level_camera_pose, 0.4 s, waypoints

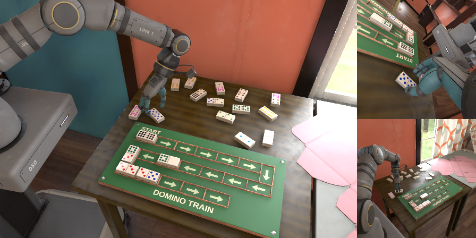R -84 597 641, 0 100 0, -77 0 -63, 40, tips 13 13 104, 18 66 105, 3 65 105. Base. Camera 637, -1 71 70, 100 2 0
R479649410500600500423500437040t500500500i500500500m500500500 B500500500

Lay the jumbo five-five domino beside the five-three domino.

R479653410500600500423501437035t500504500i500496500m500496500 B500500499
